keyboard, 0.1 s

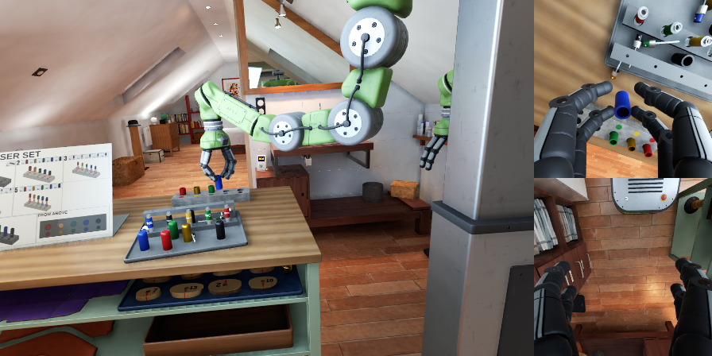R 577 242 957, 0 100 0, -100 0 -3, 126, tips 18 -74 147, 18 74 147, -18 74 147, -18 -74 147. L -174 233 960, 0 100 0, -87 0 -49, 26, tips 18 21 146, 18 -21 146, -18 -18 147, -18 18 148. Base. Camera 369, -2 25 97, 100 7 0

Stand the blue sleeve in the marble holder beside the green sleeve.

L> d7 f1 w26 q2 x1
